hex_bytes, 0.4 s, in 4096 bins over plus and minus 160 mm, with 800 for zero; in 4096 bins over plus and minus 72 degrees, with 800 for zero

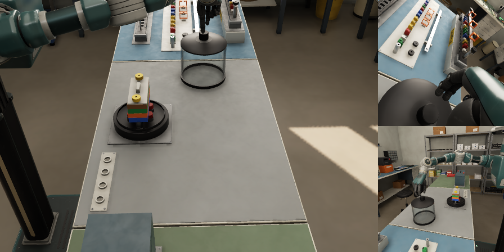R 50 620 1283, 0 100 0, 15 0 99, 47, tips 15 16 124, 24 77 126, 6 78 125, -9 40 65, -22 39 59. Base. Camera 832, 0 65 76, 100 0 0

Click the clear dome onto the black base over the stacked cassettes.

7F67FC96E8067FD800A7180585580080078C8008007A1801800800800800800800800800800
